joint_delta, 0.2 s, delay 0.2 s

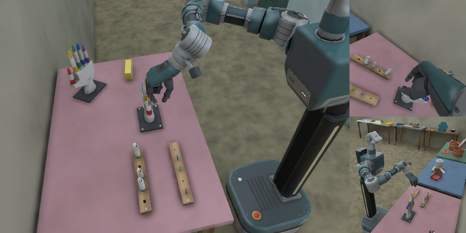R joints 96 38 -82 113 58 -91 77, 557 -57 250, 7 -1 -100, 99 -8 7, 5, tips 15 32 124, 15 61 126, 7 43 74, -10 40 65, -21 39 59. Torso joints 674. Base. Camera 638 561 856, -14 -65 -74, -97 24 -4

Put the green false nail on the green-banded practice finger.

R461389454493437486602500t500500500i500500500m500500500r500500500l500500500 T499 B500500500
